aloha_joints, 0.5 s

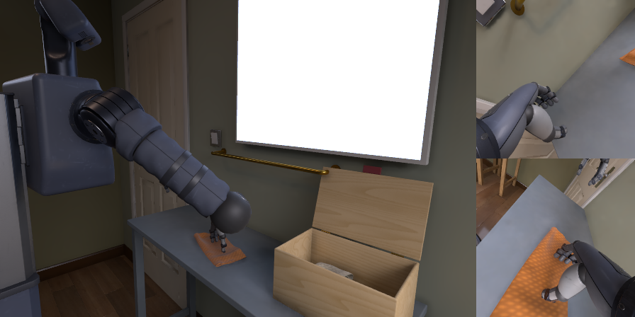R joints 34 41 -60 88 74 -46 -38, 490 -140 20, 0 1 -100, 38 92 1, 72, tips 15 3 125, 21 90 126, 4 90 125, -13 91 122, -27 92 108. L joints 76 57 -100 99 53 -34 38, 581 241 149, 6 -2 -100, -92 39 -6, 52, tips 14 -14 124, 21 -80 126, 4 -80 126, -12 -81 121, -28 -83 109. Torso joints 799. Camera -224 -815 506, 77 62 -15, 63 -77 1
[1.322, 0.993, -1.741, 1.728, 0.920, -0.597, 0.670, 0.54, 0.014, -0.014, 0.124, 0.021, -0.080, 0.126, 0.004, -0.080, 0.126, -0.012, -0.081, 0.121, -0.028, -0.083, 0.109, 0.598, 0.714, -1.045, 1.542, 1.284, -0.809, -0.665, 0.75, 0.015, 0.003, 0.125, 0.021, 0.090, 0.126, 0.004, 0.090, 0.125, -0.013, 0.091, 0.122, -0.027, 0.092, 0.108, 0.799]

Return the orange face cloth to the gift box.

[1.322, 0.991, -1.741, 1.726, 0.922, -0.596, 0.669, 0.54, 0.015, -0.014, 0.124, 0.021, -0.080, 0.126, 0.004, -0.080, 0.126, -0.012, -0.081, 0.121, -0.028, -0.083, 0.109, 0.594, 0.706, -1.046, 1.526, 1.287, -0.803, -0.678, 0.70, 0.016, 0.007, 0.125, 0.021, 0.088, 0.126, 0.004, 0.088, 0.125, -0.013, 0.087, 0.122, -0.027, 0.089, 0.109, 0.799]
